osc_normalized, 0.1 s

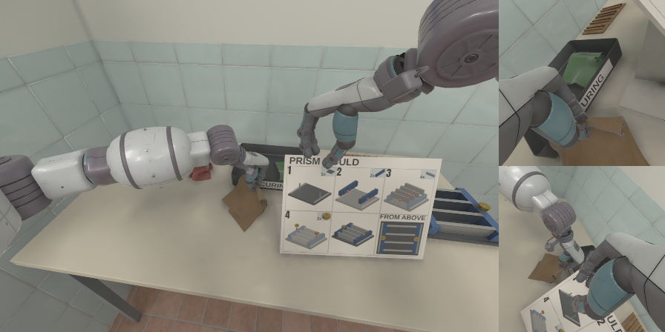R 554 -106 342, 0 0 -100, 78 62 0, 25, tips 21 35 153, 29 81 155, 6 81 155. L 712 34 76, -1 -1 -100, -81 59 0, 0, tips 20 -44 153, 26 -62 154, 9 -56 79. Base. Head 6 40. Camera 211 8 589, 76 7 -64, 10 -100 0

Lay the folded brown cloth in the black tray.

[0.000, 0.000, 0.000, 0.000, 0.000, 0.000, 0.58, 0.000, 0.000, 0.000, 0.000, 0.000, 0.000, 0.000, 0.000, 0.000, 0.056, 0.003, 0.027, 0.000, -0.001, 0.039, 0.99, 0.000, 0.000, 0.000, 0.000, 0.000, 0.000, 0.000, 0.000, 0.000, 0.000, 0.000, 0.000, 0.000, 0.000]
